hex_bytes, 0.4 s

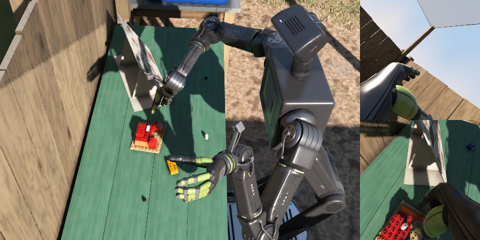R -92 1382 1309, -41 86 -30, -1 33 95, 14, tips 15 26 124, 15 67 125, 6 43 74, -10 40 66, -22 39 60. L 7 890 630, -98 -16 -11, -16 35 92, 96, tips 15 12 123, 21 -106 124, 4 -106 125, -13 -107 122, -28 -104 102. Base. Camera 1512, 1 74 67, 100 -2 0

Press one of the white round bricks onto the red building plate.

7AB6EEA3874F9A5819D888008008008008008008008008008008008008008008007FA7F47FB800800800000800800800800800800800800800800800800800800800800800800
